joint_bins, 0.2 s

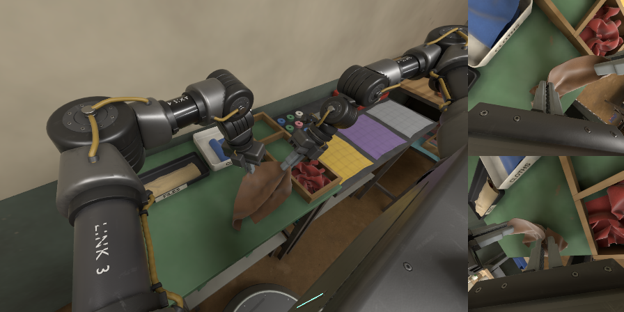R joints 108 61 -117 142 -46 -7 3, 381 -223 122, 17 48 -86, -26 -82 -51, 9. L joints 94 -7 -94 87 -70 9 -61, 444 -128 113, -10 -28 -96, -90 -38 20, 3. Torso joints 750. Base. Camera 161 175 615, 52 -43 -74, -60 -80 5

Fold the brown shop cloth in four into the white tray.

142 113 132 131 119 134 147 12 139 137 129 140 129 138 157 6 129 128 128 128
